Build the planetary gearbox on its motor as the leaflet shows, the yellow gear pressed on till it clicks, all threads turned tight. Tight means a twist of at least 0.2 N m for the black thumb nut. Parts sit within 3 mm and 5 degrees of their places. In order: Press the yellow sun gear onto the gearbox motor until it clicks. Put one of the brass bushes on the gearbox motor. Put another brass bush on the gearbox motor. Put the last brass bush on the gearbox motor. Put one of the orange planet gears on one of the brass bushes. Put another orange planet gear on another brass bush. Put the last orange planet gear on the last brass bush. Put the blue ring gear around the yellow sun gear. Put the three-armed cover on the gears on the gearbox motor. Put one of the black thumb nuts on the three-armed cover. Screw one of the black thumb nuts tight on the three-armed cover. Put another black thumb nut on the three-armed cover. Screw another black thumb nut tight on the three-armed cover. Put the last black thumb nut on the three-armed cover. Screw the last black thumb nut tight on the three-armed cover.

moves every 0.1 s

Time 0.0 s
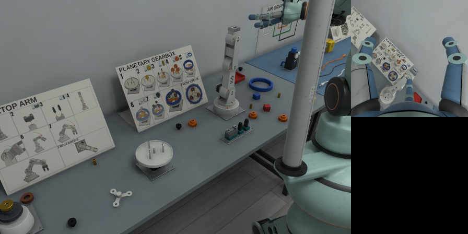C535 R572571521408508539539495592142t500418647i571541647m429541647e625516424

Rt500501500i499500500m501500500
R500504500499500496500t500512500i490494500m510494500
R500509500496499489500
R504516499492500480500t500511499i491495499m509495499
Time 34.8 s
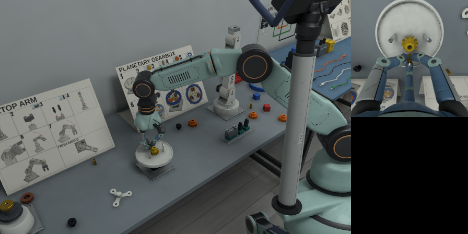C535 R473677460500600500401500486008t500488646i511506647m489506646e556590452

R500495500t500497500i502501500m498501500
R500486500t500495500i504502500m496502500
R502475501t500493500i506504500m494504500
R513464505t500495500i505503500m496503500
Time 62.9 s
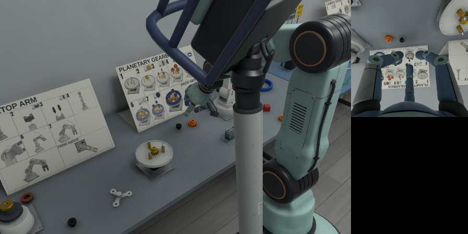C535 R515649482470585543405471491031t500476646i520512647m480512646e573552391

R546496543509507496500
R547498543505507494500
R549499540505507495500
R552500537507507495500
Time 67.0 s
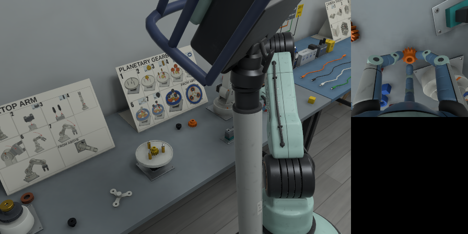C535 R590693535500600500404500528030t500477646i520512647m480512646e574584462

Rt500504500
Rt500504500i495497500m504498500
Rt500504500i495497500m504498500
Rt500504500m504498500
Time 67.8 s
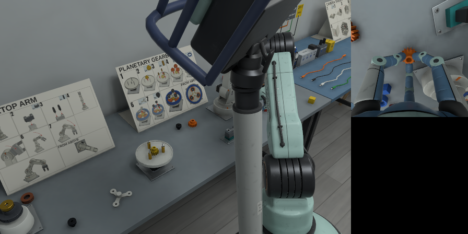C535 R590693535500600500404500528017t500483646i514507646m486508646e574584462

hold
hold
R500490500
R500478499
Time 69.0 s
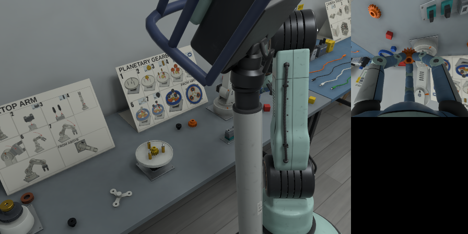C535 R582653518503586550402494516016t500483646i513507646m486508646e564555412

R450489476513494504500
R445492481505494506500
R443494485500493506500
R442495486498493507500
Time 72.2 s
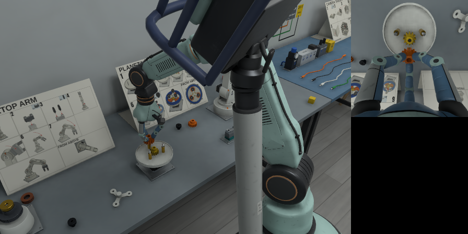C535 R473667460500600499401500485016t500483646i513507646m486508646e539564420

R500503500501499500500
R499505500
R499505500500499500500
R500505500
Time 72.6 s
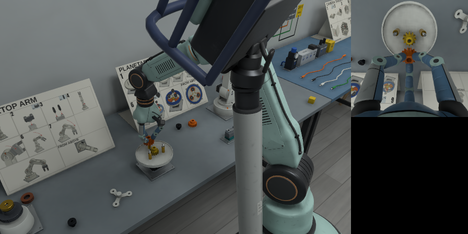C535 R472669460500600500401500484016t500483646i513507646m486508646e538564420

R501506500
R500506500
R500506500
R500506500
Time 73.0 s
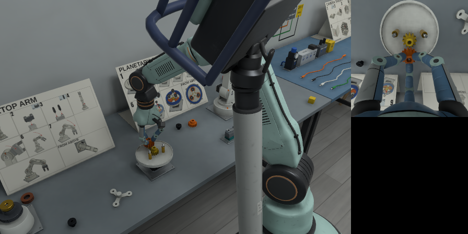C535 R472671460500600500401500484016t500483646i513507646m486508646e538565421

R500506500
R500506500
R500505500
R500505500
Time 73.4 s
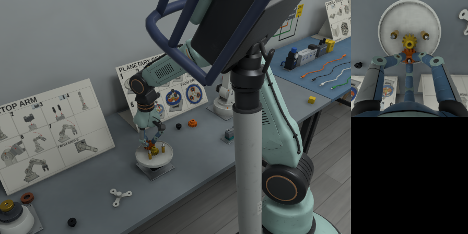C535 R473674460500600500401500484016t500483646i513507646m486508646e537565421

R500506500
hold
R500502500
R500501500
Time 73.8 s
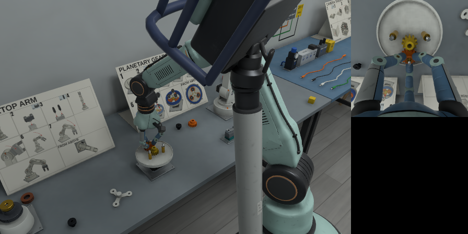C535 R473675460500600500401500484016t500483646i513507646m486508646e536566422

hold
Rt500509496i488493493m511493494
R500500500t500504498i494497497m506496497
Rt500499500i501500500m500501500
R500499500t500498500i502501500m498501500
R500497500t500496500i504502500m496502500
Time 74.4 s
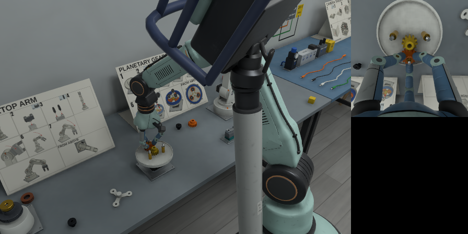C535 R473675460500600500401500484020t500481646i515508647m485509646e536566422

R500490500t500496500m497502500
R500480500t500498500i503502500m497502500
R508468504503500504500t500499500i503502500
R522459511506501508500t500499500m498501500
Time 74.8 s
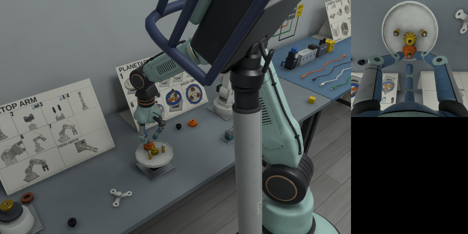C535 R473667461498600502401498483027t500478646i518510646m481511646e541563419

R536461519512501513500
R545471526517501517500t500499501i501501500
R550481530521502518500t500499501
R552487532524503517500
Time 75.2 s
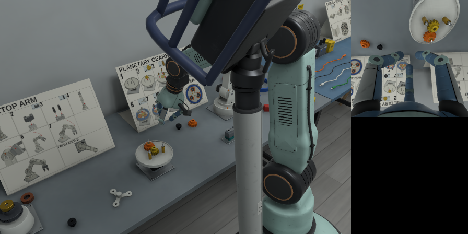C535 R491653472475594525404479483030t500477646i520511646m480511646e564553404

R550491534522503511500
R550493536517503503500
R549495536511504497500
R551496536507505494500
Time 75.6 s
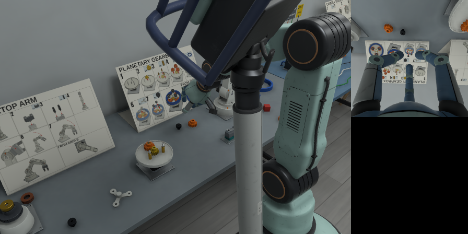C535 R513649488468582548405475480030t500477647i520512646m480511646e571552393

R553496534505505492500
R555497532504504492500
R556499528505504492500
R558501525506505492500
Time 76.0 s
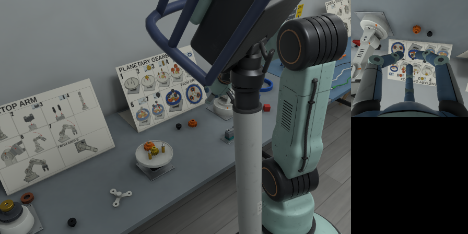C535 R536647501480581555402486484030t500477647i520512646m480511646e567552393

R559502522506505492500
R561503520505505491500
R561504517503505491500
R562505516500505491500
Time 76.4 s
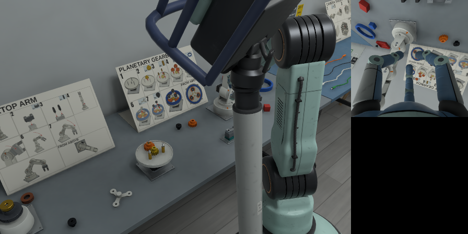C535 R562648510492578562401499490030t500477647i520512646m480511646e563553396

R561506516498505491500
R562507516498505491500
R561508517496505492500
R559508518493504493500
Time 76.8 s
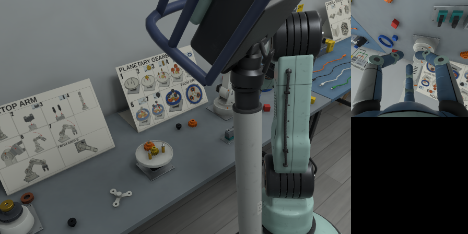C535 R589650516506581559401510496030t500477647i520512646m480511646e564554407

R558513521486503496500
R556519523478503499500
R552528522473503502500
R546537520472502505500
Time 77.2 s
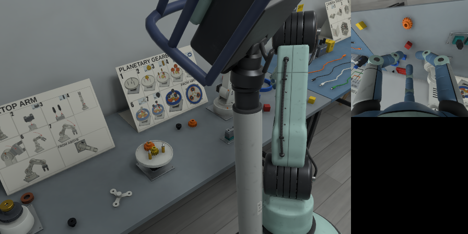C535 R613658524508594532401510496030t500477647i520512646m480511646e574562432

R534542517476501506500
R522544512481501505500
R512539507487501504500
R505531503493501502500
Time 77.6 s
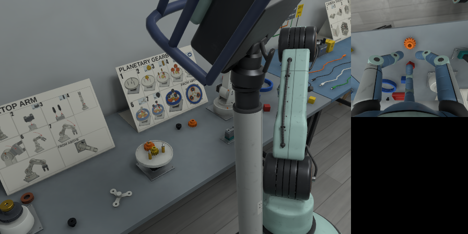C535 R624677529500600502400501496030t500477647i520512646m480511646e587579455

R501523501
R500517500
R500511500
R500507500
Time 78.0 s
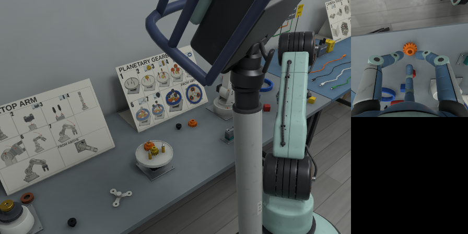C535 R624685529500600500400500497030t500477647i520512646m480511646e589583459

R500504500
R500502500
hold
hold
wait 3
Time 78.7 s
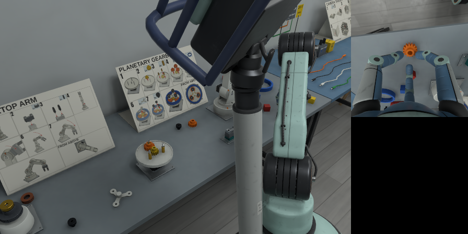C535 R624686529500600500400500497030t500477647i520512646m480511646e589583459

R500508499
R500515498
R500516499
R500512500
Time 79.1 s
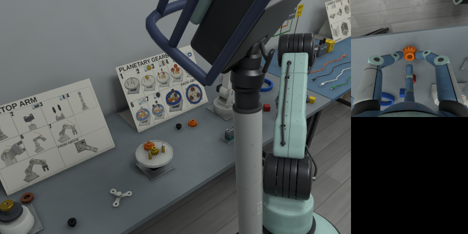C535 R624691528500600500400500497030t500477647i520512646m480511646e589584460

R500508500
R500504499
hold
R500500500
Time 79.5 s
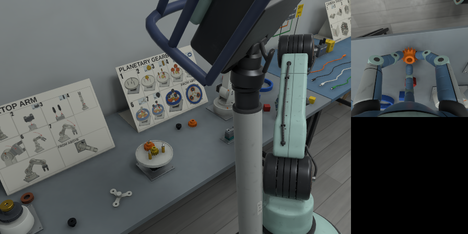C535 R624693528500600500400500497030t500477647i520512646m480511646e590585461

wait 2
Rt500505500i496498500m504498500
hold
Rt500505500i496498500
Rt500505500i496497500m504498500
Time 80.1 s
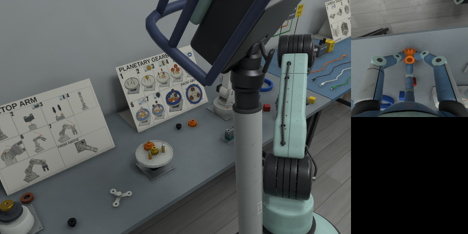C535 R624693528500600500400500497021t500482647i516510646m483509646e590585461

Rt500505500i496497500m504498500
Rt500505500i496497500
Rt500503498i497498498m503499498
Rt500506496i492495495m508495495
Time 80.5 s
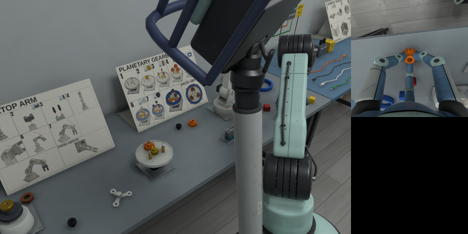C535 R624693528500600500400500497018t500484647i515509647m485509647e590585461

Rt500510494i487492492m513492493
Rt500511495i486492492m513492493
hold
hold
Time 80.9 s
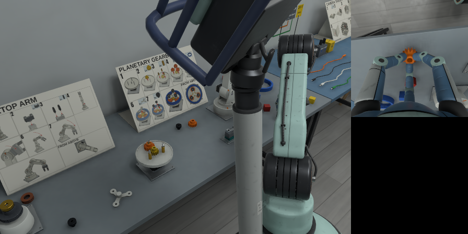C535 R624693528500600500400500497016t500485646i514508646m486508646e590585461

R500488500
R499474500
R498458498503499499500
R495448496508499497500
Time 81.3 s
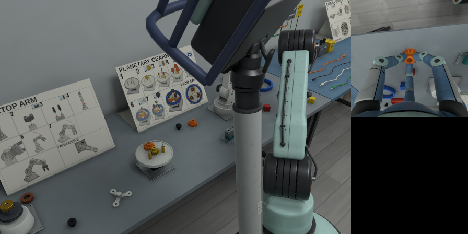C535 R624679528501600504400502496016t500485646i514508646m486508646e588580457

R486444492516499495500
R475447487523499493500
R464454482526499493500
R456464480526498495500
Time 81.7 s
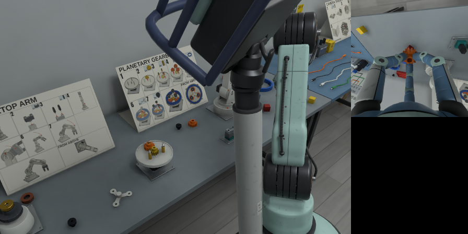C535 R611658523510592538401512497016t500485646i514508646m486508646e574562432

R451476480523498498500
R446483480519498501500
R445489482512497504500
R445493484506496506500
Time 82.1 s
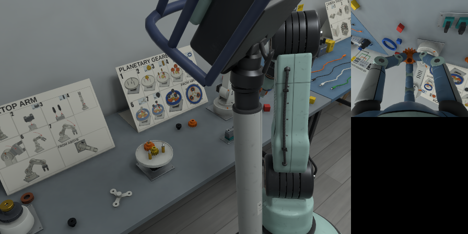C535 R588650516507580560401511496016t500485646i514508646m486508646e564554408

R443495486503496508500
R441495486501496509500
R440495486500495509500
R441496486499495509500
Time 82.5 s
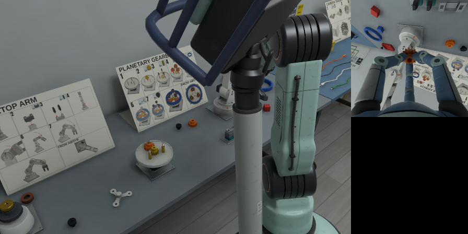C535 R563648509494578562400500491016t500485646i514508646m486508646e563553397

R441498484497495509500
R441498481494495508500
R443498478492495507500
R444499474491495506500
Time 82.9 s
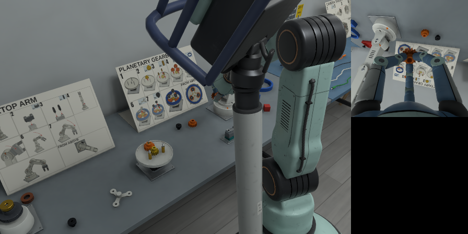C535 R538648500482582555402489485016t500485646i514508646m486508646e566552393

R447501470492495507500
R450502467494496507500
R451503463495496507500
R453504461495496507500
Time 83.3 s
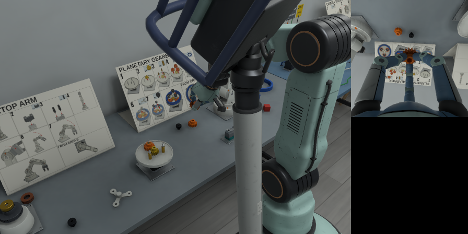C535 R516649485472583548404478481016t500485646i514508646m486508646e572552391

R456505460493496506500
R455507459490496504500
R455507458484496497500
R456507459479496490500
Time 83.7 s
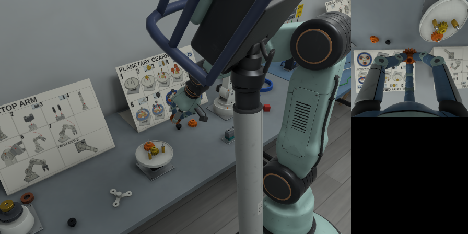C535 R497651467470590531405475481016t500485646i514508646m486508646e574552395

R454510459477497484500
R456512462479498482500
R460515467483498483500
R467517473488498486500
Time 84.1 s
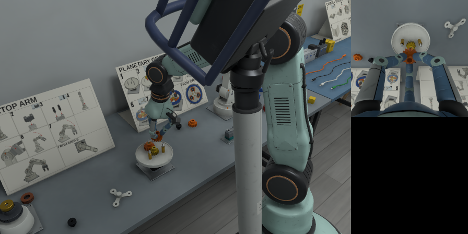C535 R480657450493600505402494482016t500485646i514508646m486508646e557555409

R476519481492499490500
R485519489
R493516496499500499500
R498513499
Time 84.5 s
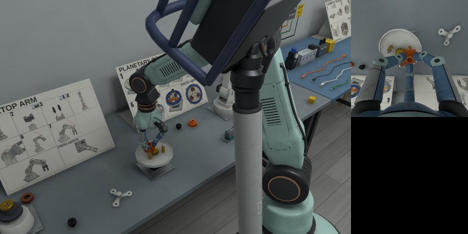C535 R475664446500600500402500482016t500485646i514508646m486508646e545559414

R500510500
R500506501
R500503501
hold
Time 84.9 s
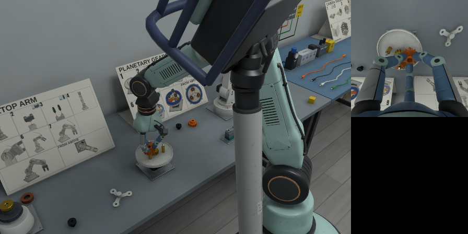C535 R475667446500600500402500482016t500485646i514508646m486508646e544560414

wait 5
R500501500
R501503500
R501505500
R500506500
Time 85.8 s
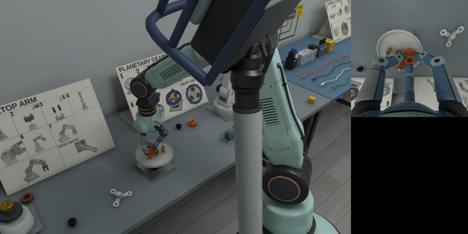C535 R475668446500600500402500482016t500485646i514508646m486508646e544560415

R500506500
R500506500
R500505500
R500505500
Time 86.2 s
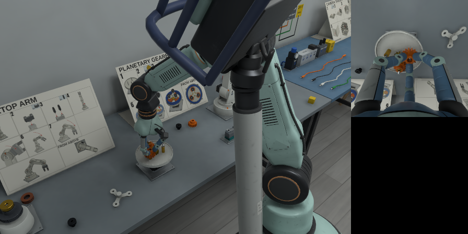C535 R475671446500600500402500482016t500485646i514508646m486508646e543561415

R500505500
R500506500
R500506500
R500505500
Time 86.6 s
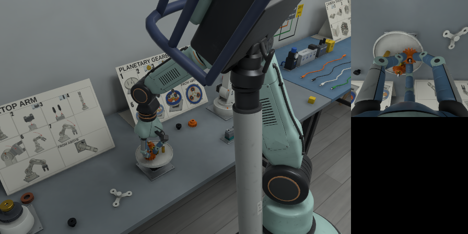C535 R475673446500600500402500482016t500485646i514508646m486508646e541561416

R500505500
R500506500
R500505500
hold
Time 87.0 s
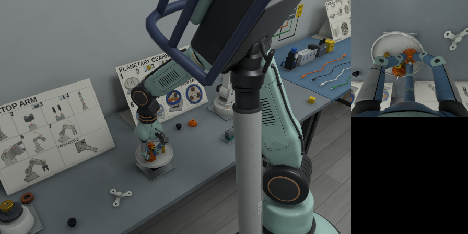C535 R475675446500600500402500482016t500485646i514509646m486508646e541562416

R500500500
hold
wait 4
Rt500506498i493495497m507496497
R500499500t500501500i499500500m501500500
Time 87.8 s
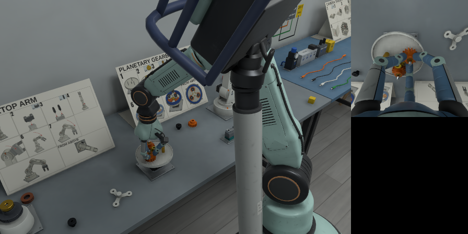C535 R475675446500600500402500482017t500485647i514509646m485508646e541562416

R500498500t500498500i502501500m498501500
R500495500t500496500i503502500m497502500
R500486500t500493499i505503499m495503499
R500475501t500494500i505502500m495503500
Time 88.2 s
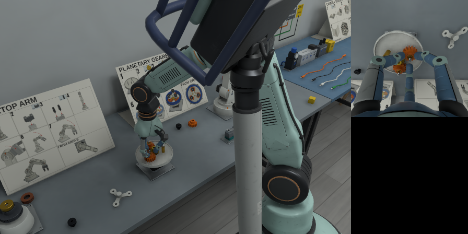C535 R475671446500600500402500482026t500479646i518511646m482511646e542561415

R501459507i503501500m497501500
R501450515500501500500
R501461526500502500500
R500477534500502499500
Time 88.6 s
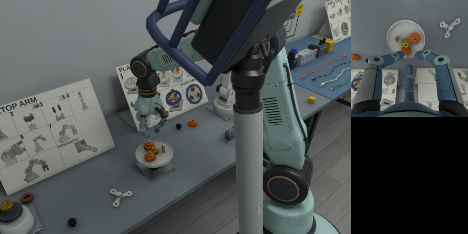C535 R475653454499600500401499484031t500477647i520512646m480511646e548559414

R500491530
R500499520500501500500
R500501510
hold
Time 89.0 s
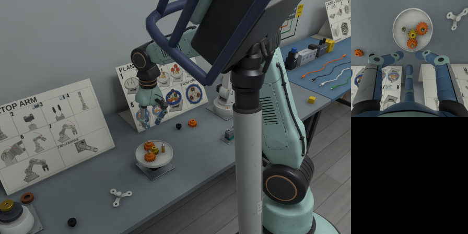C535 R475652462500600500401500485031t500477647i520512646m480511646e545560417

hold
hold
B500499500
B501496500
B502491500
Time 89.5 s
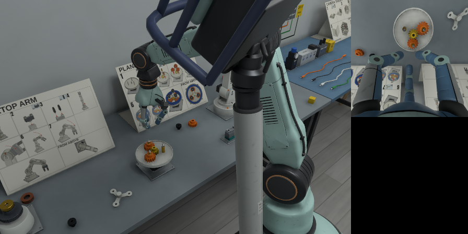C535 R476652462500600500401500485031t500477647i520512646m480511646e546560417

B503486500
B504482500
B505478500
B506473500
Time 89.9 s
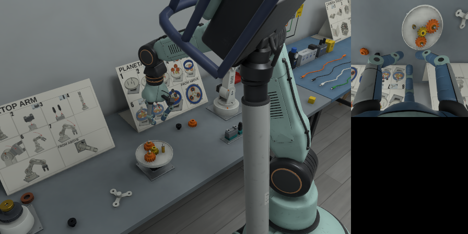C535 R481652469500600500401500485031t500477647i520512646m480511646e551560423

B506471500
B507468500
B508466501
B508464501
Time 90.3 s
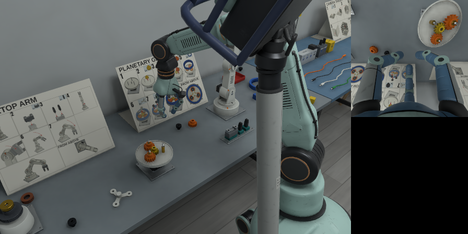C535 R491652480500600500401500485031t500477647i520512646m480511646e560560434

B508463500
B508462500
B508463500
B508465500
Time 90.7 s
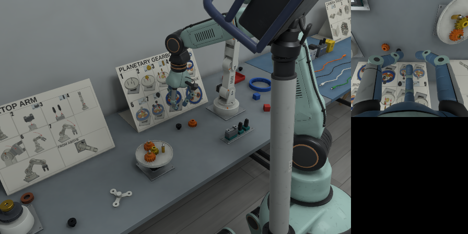C535 R502652493500600500401500485031t500477647i520512646m480511646e570560447

B508465500
B507468500
B506470500
B506473500
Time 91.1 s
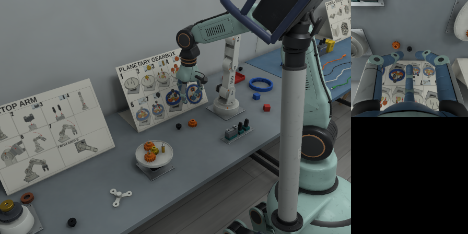C535 R511652504500600500401500485031t500477647i520512646m480511646e580560458

B505476500
B505480500
B504484501
B502489501
